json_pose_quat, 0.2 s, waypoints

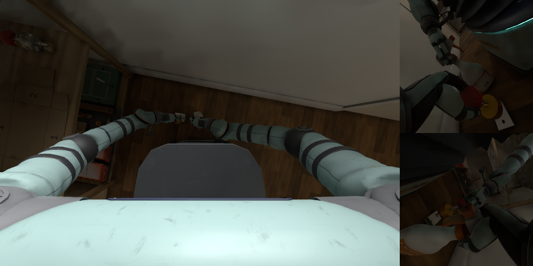R 346 11 234, 34 7 -94, 9 99 11, 22, tips 3 22 103, 18 57 105, 3 55 105. L 353 147 190, 8 -10 -99, -12 99 -11, 44, tips 13 -11 104, 18 -68 105, 4 -68 106. Base. Head 0 62. Camera 286 1 1034, -1 0 -100, 0 -100 0
{"right": {"position": [0.346, 0.011, 0.234], "rotation": [0.171, 0.056, 0.983, 0.045], "gripper": 0.022, "thumb": [0.003, 0.022, 0.103], "index": [0.018, 0.057, 0.105], "middle": [0.003, 0.055, 0.105]}, "left": {"position": [0.353, 0.147, 0.190], "rotation": [0.036, -0.060, 0.996, -0.051], "gripper": 0.044, "thumb": [0.013, -0.011, 0.104], "index": [0.018, -0.068, 0.105], "middle": [0.004, -0.068, 0.106]}, "base": [0.000, 0.000, 0.000], "head": [0.000, 1.082]}

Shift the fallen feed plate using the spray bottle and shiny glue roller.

{"right": {"position": [0.345, 0.011, 0.230], "gripper": 0.007, "thumb": [0.012, 0.052, 0.090], "index": [0.017, 0.036, 0.097], "middle": [0.004, 0.047, 0.101]}, "left": {"rotation": [0.034, -0.053, 0.997, -0.051], "gripper": 0.029, "thumb": [0.016, -0.049, 0.091], "index": [0.017, -0.044, 0.099], "middle": [0.005, -0.054, 0.102]}}
